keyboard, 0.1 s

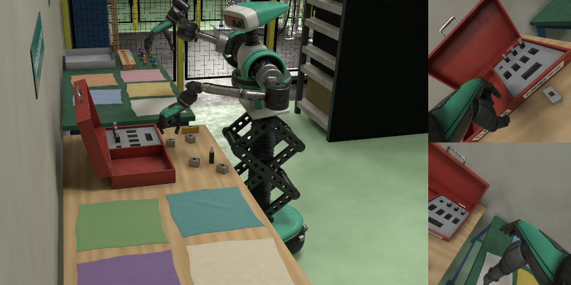R -238 576 2330, 0 100 0, -98 0 -19, 96, tips 15 -12 123, 21 106 124, 4 106 125, -13 107 122, -28 104 102. L -167 827 1946, -1 100 0, 99 1 12, 27, tips 15 -18 125, 15 -75 126, 6 -44 74, -10 -40 66, -21 -39 59. Base. Camera 951, 1 41 91, 100 -2 0

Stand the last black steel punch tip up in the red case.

L> d21 f1 s5 e1
